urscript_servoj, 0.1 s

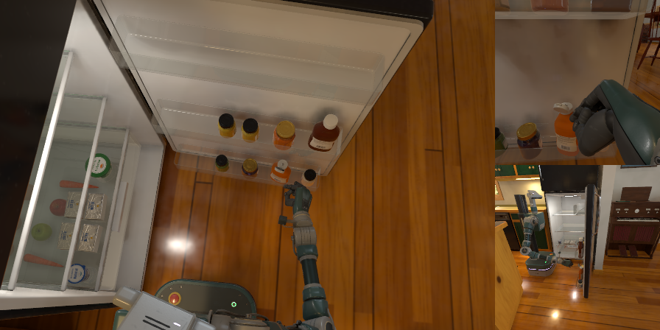R joints -2 38 -17 82 -143 2 -137, 557 -271 362, 52 49 -70, 85 -41 34, 0, tips 21 44 80, 18 48 125, 6 43 74, -10 41 67, -22 38 60. Torso joints 345. Camera 169 -165 1827, 30 3 -95, 9 -100 0
servoj([-0.0382, 0.6561, -0.2961, 1.4348, -2.4982, 0.0343, -2.3957])
rq_move(255)
set_thumb([0.021, 0.044, 0.080])
set_index([0.018, 0.048, 0.125])
set_middle([0.006, 0.043, 0.074])
set_ring([-0.010, 0.041, 0.067])
set_little([-0.022, 0.038, 0.060])
set_torso([0.345])

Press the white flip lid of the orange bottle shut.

servoj([0.0112, 0.6675, -0.3960, 1.3463, -2.4790, -0.0395, -2.3835])
set_thumb([0.022, 0.044, 0.080])
set_index([0.017, 0.048, 0.124])
set_middle([0.006, 0.043, 0.075])
set_ring([-0.010, 0.040, 0.067])
set_little([-0.022, 0.038, 0.059])
